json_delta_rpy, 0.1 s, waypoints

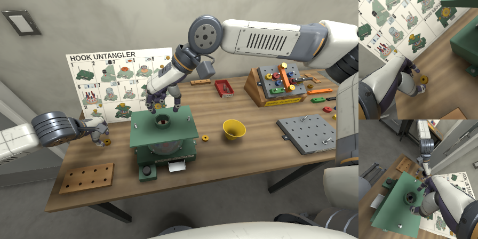R 441 -25 217, -1 -1 -100, 7 100 -1, 33, tips 15 13 124, 15 79 125, 6 43 74, -10 40 65, -21 39 59. L 503 222 41, 0 0 -100, -99 15 0, 24, tips 15 -19 124, 15 -74 126, 6 -44 74, -10 -41 66, -22 -39 60. Base. Head -10 49. Camera 127 -13 523, 65 -12 -75, -18 -98 0

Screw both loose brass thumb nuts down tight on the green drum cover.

{"right": {"position": {"x": 1.6, "y": -44.7, "z": 30.9}, "rotation": {"roll": 0.0, "pitch": 0.0, "yaw": -4.3}, "grip": 0.30, "thumb": {"thumb_x": 0.0, "thumb_y": 5.7, "thumb_z": -0.5}, "index": {"index_x": 0.5, "index_y": -6.5, "index_z": -0.5}, "middle": {"middle_x": 0.0, "middle_y": -0.1, "middle_z": -0.6}, "ring": {"ring_x": -0.1, "ring_y": 0.0, "ring_z": 0.5}, "little": {"little_x": 0.2, "little_y": 0.1, "little_z": 0.2}}, "left": {"position": {"x": -0.4, "y": -0.3, "z": 0.4}, "rotation": {"roll": 0.1, "pitch": 0.0, "yaw": 0.0}, "thumb": {"thumb_x": 0.1, "thumb_y": 0.2, "thumb_z": 0.0}, "index": {"index_x": 0.0, "index_y": -0.1, "index_z": 0.0}, "middle": {"middle_x": 0.0, "middle_y": 0.0, "middle_z": 0.1}, "ring": {"ring_x": 0.0, "ring_y": -0.5, "ring_z": -0.6}, "little": {"little_x": 0.8, "little_y": -0.1, "little_z": -1.5}}, "base": {"forward": 0.0, "left": -0.1, "turn_left": 0.0}, "head": {"pan": -1.1, "tilt": -0.1}}
